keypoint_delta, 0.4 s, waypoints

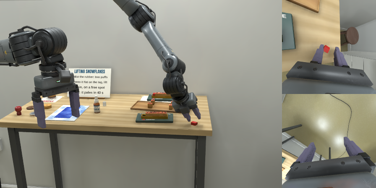R -235 290 772, 1 100 0, -71 1 -70, 94. L 216 467 1213, 47 80 39, 87 -35 -34, 36. Base. Camera 507, -1 28 96, 100 3 0

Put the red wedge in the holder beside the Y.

R500500500500499500500500500 L493518474504480528516446561 B500500500
